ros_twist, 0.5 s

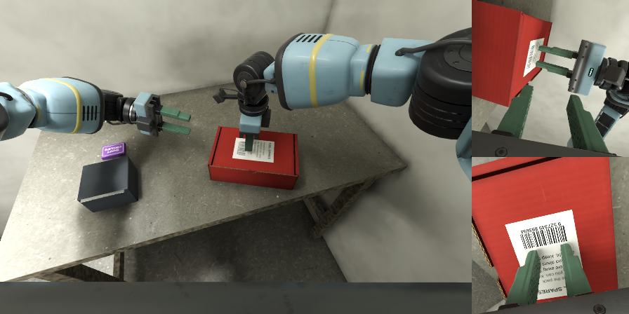R 571 -38 99, -1 1 -100, 99 -14 -1, 25. L 591 134 150, -15 -97 -19, -3 -18 98, 40. Base. Head 0 52. Camera 169 -1 547, 62 0 -79, 0 -100 0

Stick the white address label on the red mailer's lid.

right_twist: {linear: {x: 0.006, y: 0.036, z: -0.032}, angular: {x: 0.00, y: 0.00, z: 0.00}}
right_gripper: {position: 0.025}
left_twist: {linear: {x: 0.000, y: 0.000, z: 0.000}, angular: {x: 0.00, y: 0.00, z: 0.00}}
left_gripper: {position: 0.040}
cmd_vel: {linear: {x: 0.000, y: 0.000}, angular: {z: 0.000}}
head: {pan: 0.00, tilt: 0.00}
